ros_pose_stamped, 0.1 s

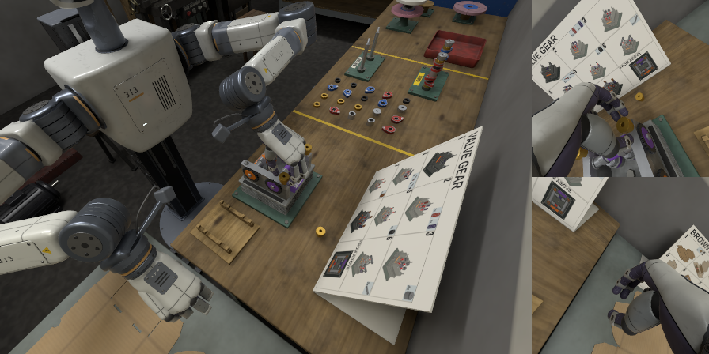R 563 -284 136, 0 0 -100, 100 5 0, 24, tips 15 27 124, 23 66 126, 7 67 125, -9 40 66, -21 39 59. L 555 30 165, 0 -1 -100, -100 -8 0, 28, tips 14 -25 125, 24 -68 126, 7 -68 125, -10 -41 66, -21 -39 59. Camera 765 -271 657, -40 44 -80, 80 60 -6
right_pose: {position: {x: 0.5627, y: -0.2844, z: 0.1363}, orientation: {x: -0.689, y: -0.725, z: 0.002, w: 0.001}}
right_gripper: {position: 0.0243}
right_thumb: {thumb_x: 0.0149, thumb_y: 0.0272, thumb_z: 0.1240}
right_index: {index_x: 0.0235, index_y: 0.0663, index_z: 0.1255}
right_middle: {middle_x: 0.0065, middle_y: 0.0667, middle_z: 0.1251}
right_ring: {ring_x: -0.0095, ring_y: 0.0401, ring_z: 0.0659}
right_little: {little_x: -0.0211, little_y: 0.0386, little_z: 0.0593}
left_pose: {position: {x: 0.5553, y: 0.0296, z: 0.1651}, orientation: {x: 0.735, y: -0.678, z: 0.003, w: 0.004}}
left_gripper: {position: 0.0282}
left_thumb: {thumb_x: 0.0143, thumb_y: -0.0249, thumb_z: 0.1248}
left_index: {index_x: 0.0242, index_y: -0.0681, index_z: 0.1257}
left_middle: {middle_x: 0.0066, middle_y: -0.0682, middle_z: 0.1252}
left_ring: {ring_x: -0.0097, ring_y: -0.0406, ring_z: 0.0657}
left_little: {little_x: -0.0215, little_y: -0.0390, little_z: 0.0588}

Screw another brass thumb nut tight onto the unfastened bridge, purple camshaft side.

right_pose: {position: {x: 0.5629, y: -0.2844, z: 0.1361}, orientation: {x: -0.689, y: -0.725, z: 0.002, w: 0.001}}
right_gripper: {position: 0.0244}
right_thumb: {thumb_x: 0.0152, thumb_y: 0.0275, thumb_z: 0.1238}
right_index: {index_x: 0.0234, index_y: 0.0662, index_z: 0.1255}
right_little: {little_x: -0.0213, little_y: 0.0391, little_z: 0.0586}
left_pose: {position: {x: 0.5555, y: 0.0288, z: 0.1651}, orientation: {x: 0.881, y: -0.472, z: 0.001, w: 0.001}}
left_gripper: {position: 0.0204}
left_thumb: {thumb_x: 0.0153, thumb_y: -0.0319, thumb_z: 0.1248}
left_index: {index_x: 0.0232, index_y: -0.0621, index_z: 0.1257}
left_middle: {middle_x: 0.0066, middle_y: -0.0632, middle_z: 0.1252}
left_ring: {ring_x: -0.0098, ring_y: -0.0405, ring_z: 0.0660}
left_little: {little_x: -0.0213, little_y: -0.0390, little_z: 0.0590}
